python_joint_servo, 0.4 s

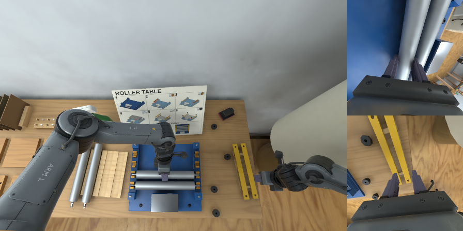R joints 49 80 -102 119 -44 -28 -63, 229 -390 118, 0 0 -100, 0 -100 0, 36. L joints 64 6 -122 78 -59 8 -107, 250 41 52, -47 1 -88, -88 1 47, 37. Torso joints 658. Base. Head 0 69. Camera 216 0 916, 36 0 -93, 0 -100 0
right.servo_j([0.862, 1.400, -1.776, 2.076, -0.767, -0.495, -1.099])
right.gripper.move(0.036)
left.servo_j([1.116, 0.104, -2.130, 1.364, -1.038, 0.146, -1.862])
left.gripper.move(0.037)
torso.move(0.658)
base.move(0.000, 0.000, 0.000)
head.move(0.001, 1.198)

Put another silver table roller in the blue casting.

left.servo_j([1.117, 0.104, -2.130, 1.363, -1.038, 0.147, -1.863])
left.gripper.move(0.052)
